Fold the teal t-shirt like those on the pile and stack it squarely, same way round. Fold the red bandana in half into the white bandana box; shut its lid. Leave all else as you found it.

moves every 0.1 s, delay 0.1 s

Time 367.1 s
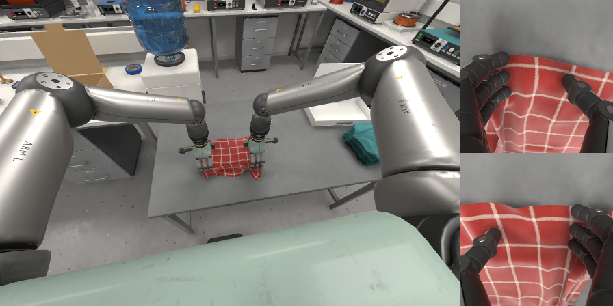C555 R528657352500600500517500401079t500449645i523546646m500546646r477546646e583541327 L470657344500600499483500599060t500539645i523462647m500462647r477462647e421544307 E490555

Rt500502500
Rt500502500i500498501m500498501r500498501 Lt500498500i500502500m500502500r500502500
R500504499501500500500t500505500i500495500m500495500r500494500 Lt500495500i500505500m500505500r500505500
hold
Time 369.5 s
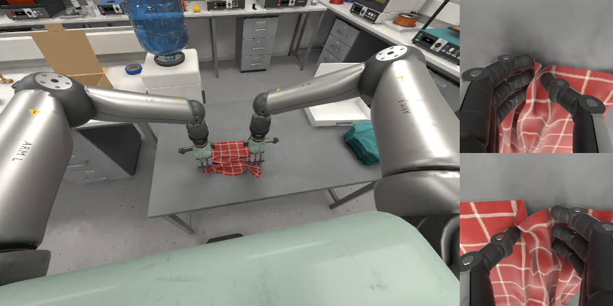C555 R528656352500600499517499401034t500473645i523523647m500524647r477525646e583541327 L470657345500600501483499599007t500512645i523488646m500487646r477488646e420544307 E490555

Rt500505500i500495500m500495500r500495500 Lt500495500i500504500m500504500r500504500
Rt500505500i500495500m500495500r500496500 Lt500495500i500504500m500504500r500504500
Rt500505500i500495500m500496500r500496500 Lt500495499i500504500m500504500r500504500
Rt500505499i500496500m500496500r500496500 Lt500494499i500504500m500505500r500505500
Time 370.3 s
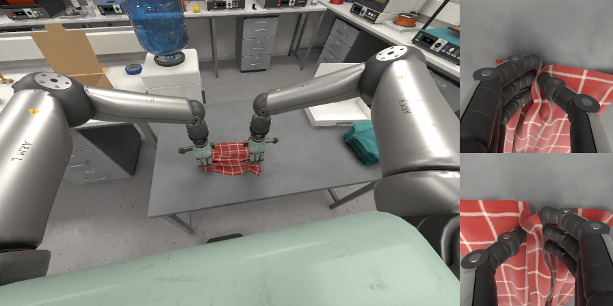C555 R528656352500600500517500401015t500481645i523512647m500514646r477514646e583541327 L470657345500600501483499599002t500510646i523496647m500490647r477495647e420544307 E490555

Rt500505500i500495500m500495500r500496500 Lt500493497i500502499m500504499r500503499
Rt500505500i500496500r500496500 Lt500483492i500506496m500509497r500507496
Rt500505500i500495500m500496500r500496500 Lt500475486i500510494m500513495r500511494
Rt500505499i500496500m500496500r500496500 Lt500474485i500511494m500514494r500512494
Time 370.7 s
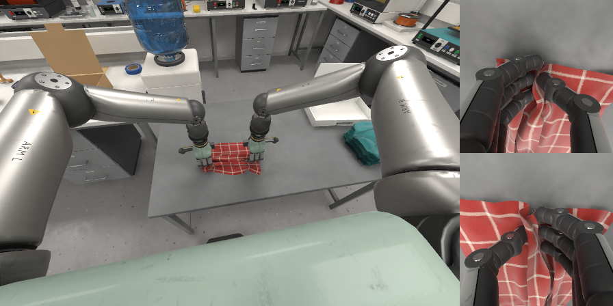C555 R528656352500600501517501401006t500485645i523507646m500509646r477510646e583541327 L470657344500600501483499599000t500508645i523499645m500490647r477499645e420544307 E490555

Rt500505499i500496500m500496500r500496500
Rt500505499i500495500m500496500r500496500
Rt500505500m500496500r500496500 Lr500507496
Rt500501500m500495500r500496500
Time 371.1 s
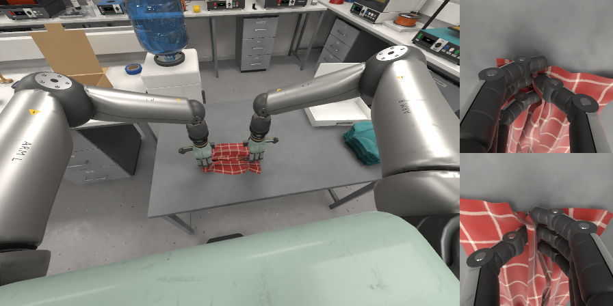C555 R528656352500600501517501401003t500486645i523502647m500506647r477506646e583541327 L470657344500600500483499599000t500506644i523503643m500489647r477502644e420544307 E490555

Ri500498500m500500499r500495500
Rm500500499r500495500
Rt500507498i500498499m500497499r500498499
Rt500516493i500493497m500491497r500495497
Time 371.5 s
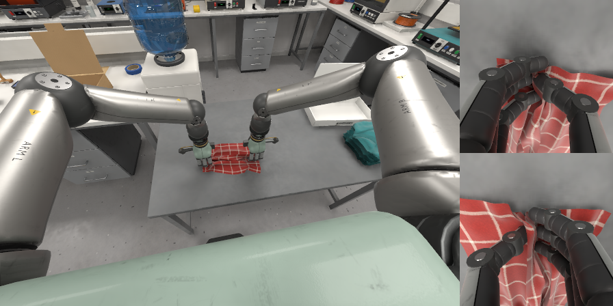C555 R528656352500600501517501401003t500486645i523501646m500506646r477502646e583541327 L470657344500600500483500599000t500506644i523503643m500489647r477502644e420544307 E490555

Rt500524487i500489494m500486494r500491494
Rt500525486i500489494m500486494r500490494
hold
Rt500524487
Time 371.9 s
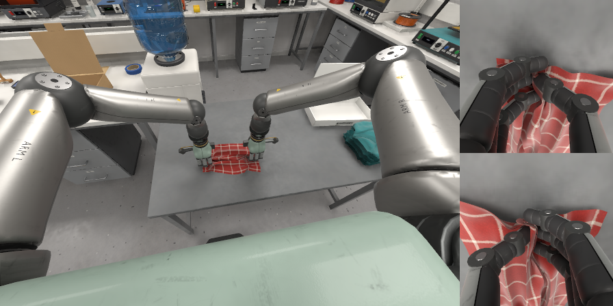C555 R528656352500600500517501401000t500488644i523495644m500506646r477501645e583541327 L470657344500600500483500599000t500506644i523503643m500489647r477502644e420544307 E490555

L499503497
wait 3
R501504498
hold
L499503497
hold
R501504499
hold
hold
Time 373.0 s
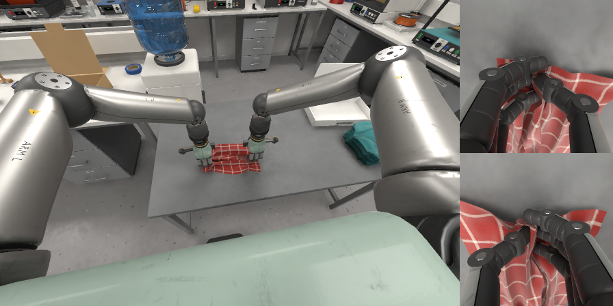C555 R528656352500600500517500401000t500488644i523494643m500506646r477500645e583541327 L470657344500600501483499599000t500506644i523503643m500489647r477502644e420544307 E490555

hold
L499503497
hold
hold
R501504499 L498503497
hold
Li500504498
hold
R501504499
L498503497
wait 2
R501504500
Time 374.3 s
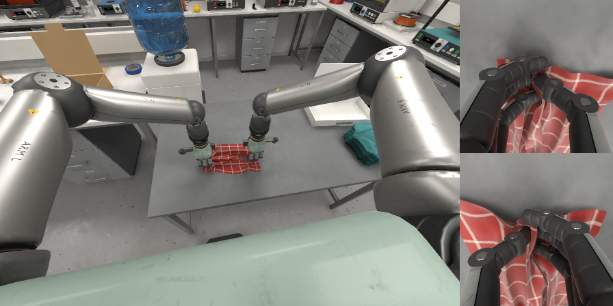C555 R528656352500600500517500402000t500489644i523494643m500507646r477500645e583541327 L470657344500600501483499599000t500506644i523503643m500489647r477502644e420544307 E490555

L499503497
hold
hold
L498503498
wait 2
R501498499 L498498498
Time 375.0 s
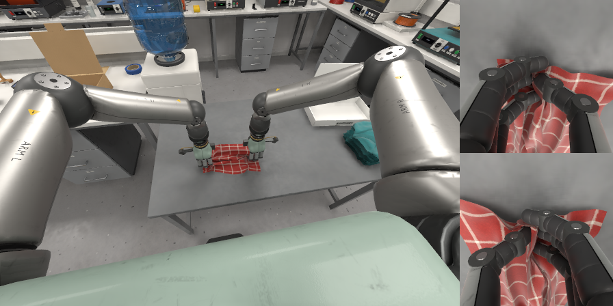C555 R528656352500600500517500402000t500489644i523494643m500507646r477500645e583541327 L470657344500600500483500599000t500506644i523503643m500489647r477502644e420544307 E490555

R501493499 L498492498
R501487499t500522488m500484493 L499486498
R501483499i500497498 L499482498m500517493
R501481499 L499481498i500503498
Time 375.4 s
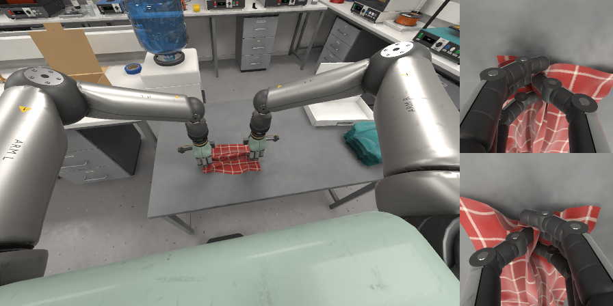C555 R528652352500600500517500401000t500491644i523492642m500508647r477501645e584538326 L470652343500600500483500599000t500504644i523505642m500488647r477502644e419541306 E490555

R500480499 L499481499
R500479500 L499480499
R500479500 L499479499
R500478500 L499478499
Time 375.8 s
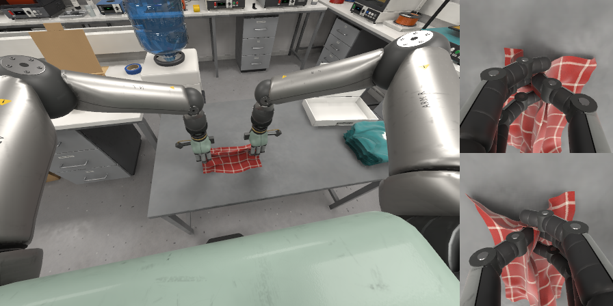C555 R528643352500600500517500402000t500491643i523492642m500508647r477501645e586533325 L470643343500600500483500599000t500504644i523506641m500487647r477502644e418536305 E490555

R500477499 L499477499
R500476500 L499477499
R500477501e501486496 L499477500
R499476502501500500500e499485496 L498476502501500500500
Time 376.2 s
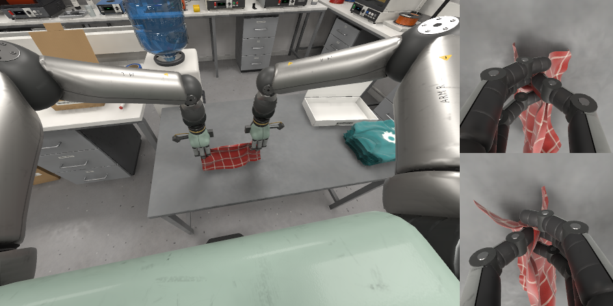C555 R528633353500600500517500401000t500491643i523492642m500508647r477501645e587528323 L470633343500600500483499599000t500504644i523506641m500487647r477502644e416530303 E490555

R499475503502500500500 L498475503502500500500
R499475505502500500500 L498475505503500501500
R499475507503500500500 L498475506503500501500
R499475509504500501500 L498475508503500500500
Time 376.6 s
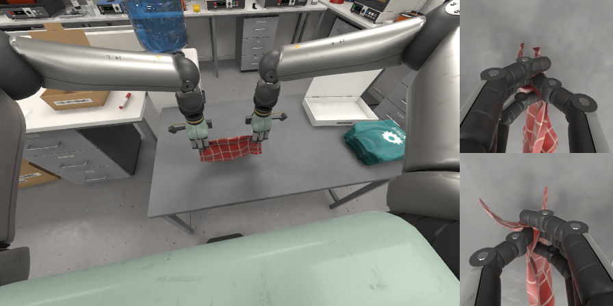C555 R528622356499600504517504402000t500491643i523492642m500508647r477501645e588522321 L470622346499600504483496599000t500504644i523506641m500487647r477502644e416523301 E490555

R499477509504500501500 L497477508504500501500
R498478510505501501500 L497478509505500501500e503484495
R498479510505501500500 L498479510505500501500e503487496
R499481510504500500500 L497481510504499501500e503491497
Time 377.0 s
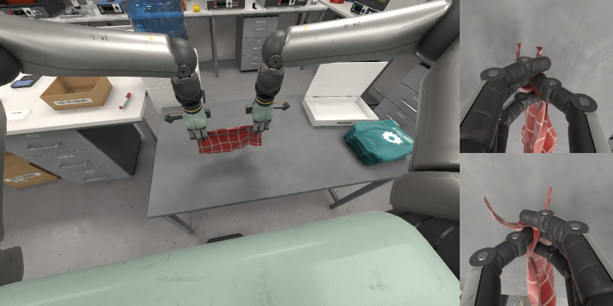C555 R527613360498599511517511402000t500491643i523492642m500508647r477501645e589517318 L469613350498599511484489598000t500504644i523506641m500487647r477502644e416517299 E490555

R498484511504500501500 L497484510504499501500
R498486512504500501500 L497486511504500500500
R498487512504500500500 L497487512504500500500
R498488512504500500500 L497488513504500501500
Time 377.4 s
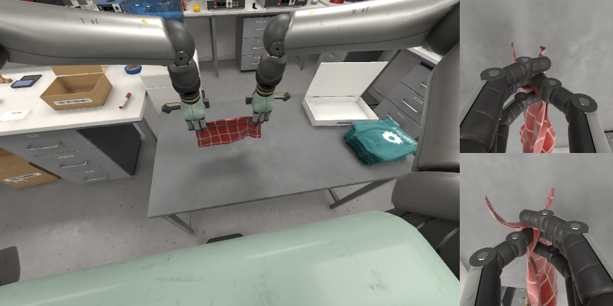C555 R526606366497599516517516403000t500491643i523492642m500508648r477501645e589515317 L468606356497599516483484597000t500504644i523506641m500487647r477502644e416514298 E490555

R498489513504500500500 L496489513504500501500
R498490514504500501500 L496491513504500501500
R497492514504500501500e493496501 L497492513503500500500
R498493513503500500500 L497493513503500500500
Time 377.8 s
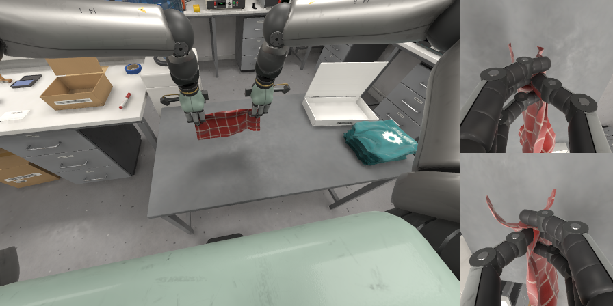C555 R525602372496598521517522404000t500491643i523492642m500509648r477501645e587513317 L467602362496598521484478596000t500504644i523506641m500487647r477502644e418512298 E490555

R498494512503501500500 L496494512503500501500
R498495510503501501500 L497496510503500501500
R498496509503500501500 L497496508503500500500
R499497505 L498498504
